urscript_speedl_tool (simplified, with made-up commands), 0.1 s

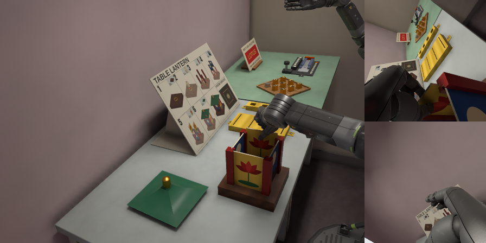R 475 233 1359, -62 -3 -78, -78 -3 62, 96, tips 15 -12 123, 21 106 124, 4 106 125, -13 107 122, -28 104 102. L 210 557 850, -36 88 30, -45 12 -88, 0, tips 15 -40 124, 16 -54 126, 6 -45 63, -10 -43 56, -22 -42 51. Base. Camera 725, -5 49 87, 100 9 0

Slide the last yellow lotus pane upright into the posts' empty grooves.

right: speedl(in_tool([0.000, 0.000, 0.000, 0.00, 0.00, 0.00]), a=5)
right: rq_move(0)
right: set_thumb([0.000, 0.000, 0.000])
right: set_index([0.000, 0.000, 0.000])
right: set_middle([0.000, 0.000, 0.000])
right: set_ring([0.000, 0.000, 0.000])
right: set_little([0.000, 0.000, 0.000])
left: speedl(in_tool([0.026, 0.009, 0.055, 0.00, 0.00, 0.00]), a=5)
left: rq_move(255)
left: set_thumb([0.000, 0.000, 0.000])
left: set_index([0.000, 0.000, 0.000])
left: set_middle([0.000, 0.000, 0.000])
left: set_ring([0.000, 0.000, 0.000])
left: set_little([0.000, 0.000, 0.000])
set_base([0.000, 0.000, 0.00])
